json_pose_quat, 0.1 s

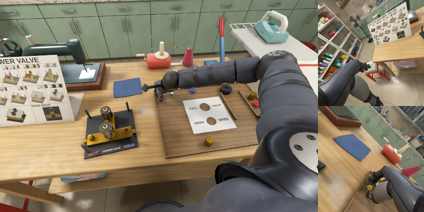R 566 -302 36, 0 0 -100, 97 -22 0, 14, tips 15 32 125, 24 60 126, 6 61 126, -10 40 66, -21 39 60. L 291 466 314, 0 0 -100, -98 -18 0, 96, tips 15 12 123, 21 -106 124, 4 -106 125, -13 -107 122, -28 -104 102. Base. Head -30 50. Camera 117 -38 592, 56 -32 -77, -50 -87 0
{"right": {"position": [0.566, -0.302, 0.036], "rotation": [0.002, -0.782, -0.623, 0.000], "gripper": 0.014, "thumb": [0.015, 0.032, 0.125], "index": [0.024, 0.060, 0.126], "middle": [0.006, 0.061, 0.126], "ring": [-0.010, 0.040, 0.066], "little": [-0.021, 0.039, 0.060]}, "left": {"position": [0.291, 0.466, 0.314], "rotation": [0.001, 0.769, -0.639, -0.002], "gripper": 0.096, "thumb": [0.015, 0.012, 0.123], "index": [0.021, -0.106, 0.124], "middle": [0.004, -0.106, 0.125], "ring": [-0.013, -0.107, 0.122], "little": [-0.028, -0.104, 0.102]}, "base": [0.000, 0.000, 0.000], "head": [-0.525, 0.874]}

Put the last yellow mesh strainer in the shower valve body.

{"right": {"gripper": 0.000, "thumb": [0.015, 0.037, 0.125], "index": [0.024, 0.053, 0.126], "middle": [0.006, 0.055, 0.126], "ring": [-0.010, 0.041, 0.066]}}
